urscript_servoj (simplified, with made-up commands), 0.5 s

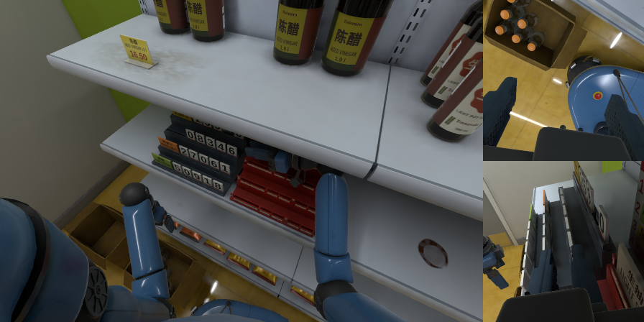R joints -13 17 114 58 -80 -42, 535 81 1082, 27 92 -28, 96 -28 0, 19. L joints 32 -5 115 0 -110 -28, 349 386 786, 0 0 -100, 7 -100 0, 94. Torso joints 636. Base. Head 13 51. Camera 105 17 1556, 62 14 -77, 22 -98 0
right: servoj([-0.2263, 0.2985, 1.9911, 1.0142, -1.4043, -0.7260])
right: rq_move(204)
left: servoj([0.5660, -0.0810, 2.0012, 0.0042, -1.9210, -0.4962])
left: rq_move(0)
set_torso([0.636])
set_base([0.000, 0.000, 0.0000])
set_head([0.2208, 0.8864])

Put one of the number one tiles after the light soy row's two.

right: servoj([-0.4300, 0.2703, 1.9017, 0.8250, -1.2730, -0.7101])
set_base([0.000, 0.000, 0.0004])
